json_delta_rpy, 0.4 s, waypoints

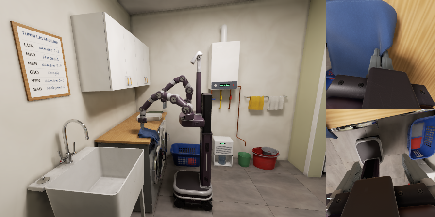R 348 -225 1125, 1 -1 -100, 1 -100 1, 94. L 560 123 947, 5 17 -98, 100 0 5, 7. Base. Camera 64 1635 1484, 16 -97 -19, -99 -16 -3

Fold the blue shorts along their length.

{"right": {"position": {"x": 3.9, "y": -2.1, "z": -1.8}, "rotation": {"roll": 0.1, "pitch": 0.2, "yaw": 0.0}}, "left": {"position": {"x": 3.6, "y": -1.9, "z": -1.5}, "rotation": {"roll": 0.1, "pitch": 0.1, "yaw": 0.0}, "grip": 0.05}, "base": {"forward": 67.2, "left": -45.4, "turn_left": 0.0}}
